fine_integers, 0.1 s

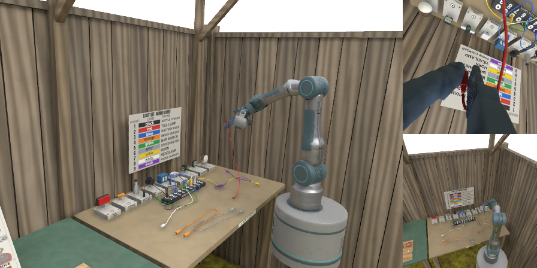R 572 -166 1235, 75 6 -66, -10 100 -2, 10. Base. Camera -196 1503 1619, 48 -85 -23, -87 -50 5
57180,-16624,123488,-1230,22913,234,971,0,0,0

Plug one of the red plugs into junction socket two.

54424,-14630,133649,-414,21800,-170,560,-7,5,1
